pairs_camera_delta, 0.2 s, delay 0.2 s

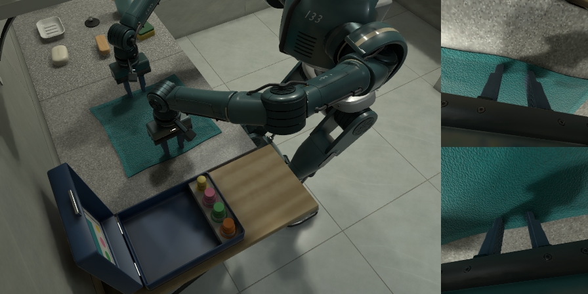R -272 -182 1142, 0 58 81, -85 42 -31, 36. L -134 1 1007, 1 59 81, -85 43 -30, 35. Base. Camera 837, 0 -59 -81

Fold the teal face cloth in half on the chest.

R: position x=+0 y=+2 z=+3 | L: position x=+0 y=+2 z=+3 | base forward=+0 left=+0 turn_left=+0.0
